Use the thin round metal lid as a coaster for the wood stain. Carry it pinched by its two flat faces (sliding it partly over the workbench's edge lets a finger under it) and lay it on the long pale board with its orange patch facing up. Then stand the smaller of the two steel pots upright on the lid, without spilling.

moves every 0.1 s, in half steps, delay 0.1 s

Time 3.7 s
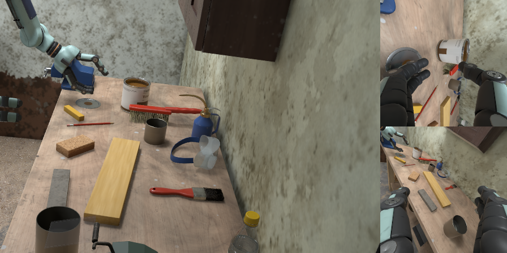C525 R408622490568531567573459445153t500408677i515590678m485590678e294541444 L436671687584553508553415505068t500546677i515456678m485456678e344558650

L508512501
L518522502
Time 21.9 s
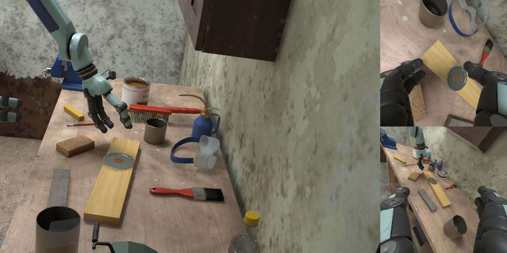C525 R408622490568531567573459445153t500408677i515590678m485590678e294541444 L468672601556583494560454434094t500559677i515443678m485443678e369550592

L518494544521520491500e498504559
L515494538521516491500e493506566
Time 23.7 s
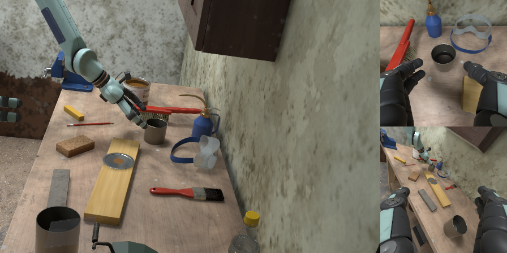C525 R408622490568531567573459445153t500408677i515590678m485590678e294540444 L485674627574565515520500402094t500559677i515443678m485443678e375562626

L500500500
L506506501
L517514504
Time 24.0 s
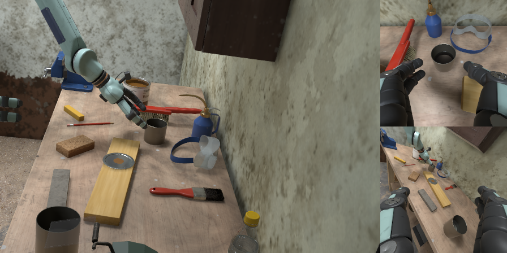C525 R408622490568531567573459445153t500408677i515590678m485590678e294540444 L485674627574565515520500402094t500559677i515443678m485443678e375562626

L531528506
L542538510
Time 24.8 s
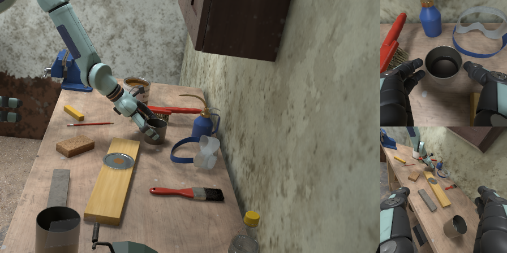C525 R408622490568531566573459445153t500408677i515590678m485590678e294540444 L497686630574565515520500402094t500559677i515443678m485443678e387574627

hold
hold
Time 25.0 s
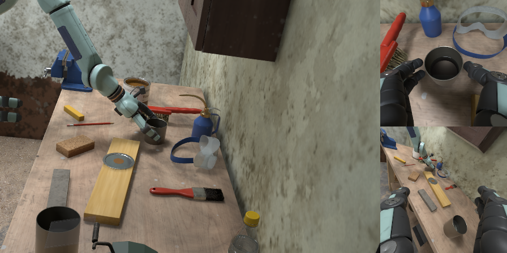C525 R408622490568531567573459445153t500408677i515590678m485590678e294540444 L498686630574565515520500402094t500559677i515443678m485443678e387575627

hold
Lt500496500i500503500m500503500
Lt500495500i500504500m500505500
Lt500495500i500504500
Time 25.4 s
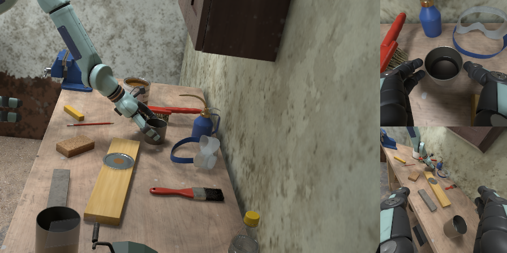C525 R408622490568531567573459445153t500408677i515590678m485590678e294540444 L498686630574565515520500402093t500558677i515443678m485443678e387575627

Lt500495500i500505500m500505500
Lt500496500i500505500m500505500
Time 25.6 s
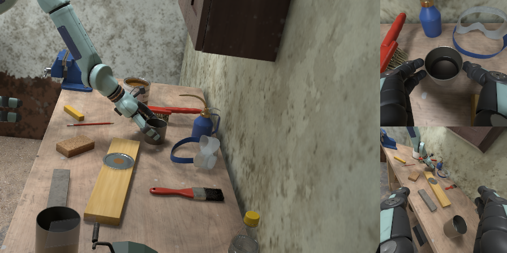C525 R408622490568531567573459445153t500408677i515590678m485590678e294540444 L498686630574565515520500402086t500554677i515446678m485446678e387575627

Lt500495500i500505500m500505500
Lt500495500i500505500m500505500
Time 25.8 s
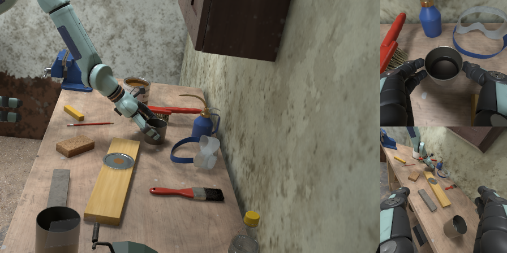C525 R408622490568531567573459445153t500408677i515590678m485590678e294540444 L498686630574565515520500402080t500552677i515449678m485449678e387575627

Lt500495500i500505500m500505500
Lt500501500i500505500m500505500
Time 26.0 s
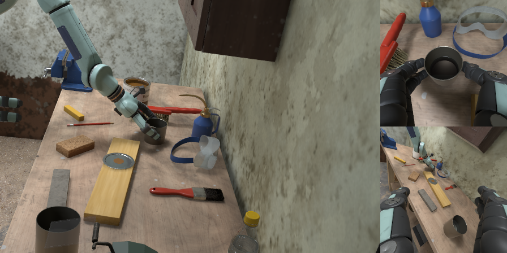C525 R408622490568531567573459445153t500408677i515590678m485590678e294540444 L498686630574565515520500402075t500549677i515451678m485452678e387575627

L500500500t500502500i500505500m500501500
Lt500497500i500502500m500502500
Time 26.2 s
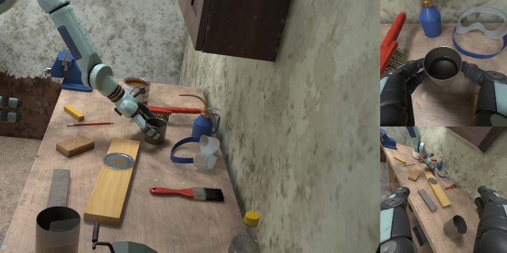C525 R408622490568531567573459445153t500408677i515590678m485590678e294540444 L498686630574565515520500402072t500548677i515454678m485454678e387575627

Lt500488499i500505499m500507499
Lt500481497i500510498m500512498
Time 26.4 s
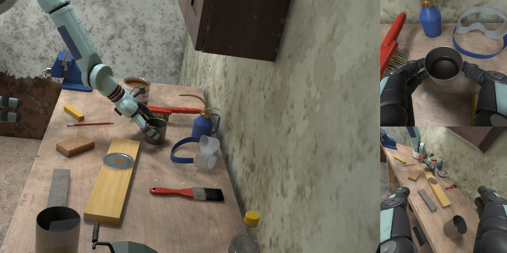C525 R408622490568531567573459445153t500408677i515590678m485590678e294540444 L498686630574565515520500402072t500549677i515455679m485454678e387575627

Lt500480497i500513498m500514498
L500496500t500480496i500515497m500515497
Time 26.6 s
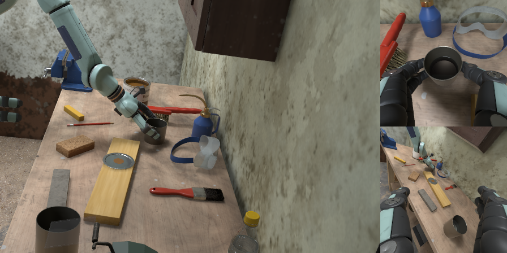C525 R408622490568531567573459445153t500408677i515590678m485590678e294540444 L498686630574565515520500402069t500546677i515455678m485455678e387575627

L500486500i500515498m500516498
L500470500
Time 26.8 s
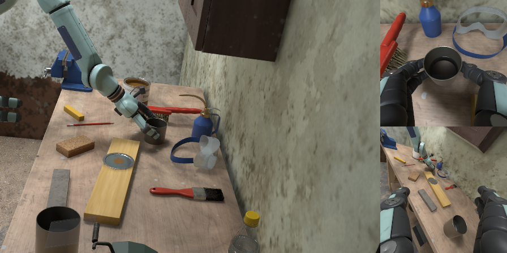C525 R408622490568531567573459445153t500408677i515590678m485590678e294540444 L498686630574565515520500402068t500546677i515455678m485455678e387575626

L500452500
L497438496
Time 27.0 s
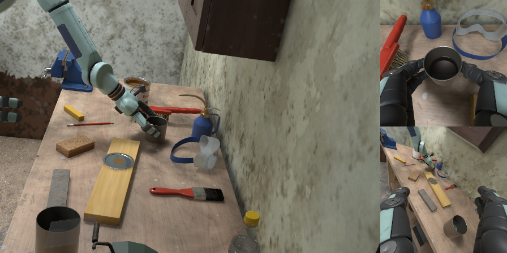C525 R408622490568531567573459445153t500408677i515590678m485590678e294540444 L498683630574565515520500402068t500546677i515455678m485455678e386573626

L494432489
L489442475
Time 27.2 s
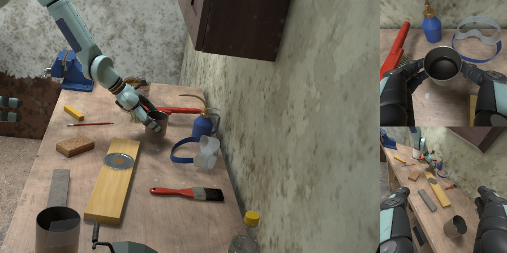C525 R408622490568531567573459445153t500408677i515590678m485590678e294540444 L498677629574565515520500402068t500546677i515455678m485455678e383569623

L482460458
L475478439
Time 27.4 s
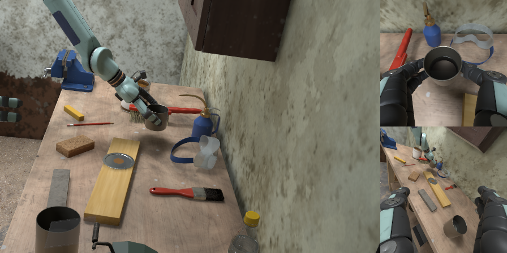C525 R408622490568531567573459445153t500408677i515590678m485590678e294540444 L497671627574565515520500402068t500546677i515455678m485455678e380564620

L467492422
L464496412
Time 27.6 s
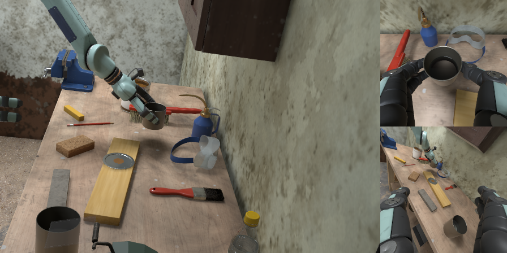C525 R408622490568531567573459445153t500408677i515590678m485590678e294540444 L494668621574565515520500402068t500546677i515455678m485455678e379561616

L461498406e492484469
L461500406
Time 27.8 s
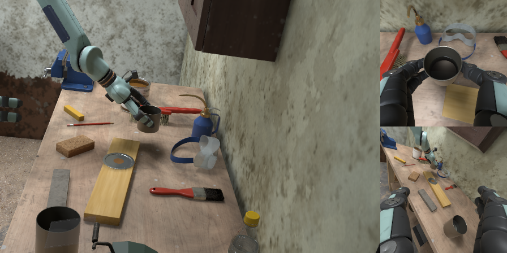C525 R408622490568531567573459445153t500408677i515590678m485590678e294540444 L490668612574565515520500402068t500546677i515455678m485455678e377559613

L461500408
L461500408
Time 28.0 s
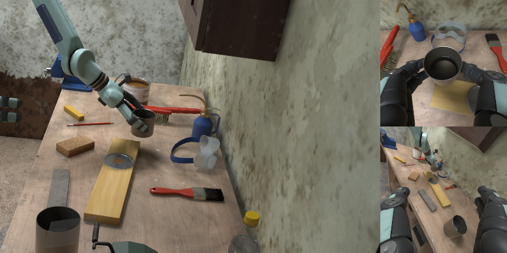C525 R408622490568531567573459445153t500408677i515590678m485590678e294540444 L486668602574565516521500402068t500546677i515455678m485455678e376557610

L461502410
L465506420
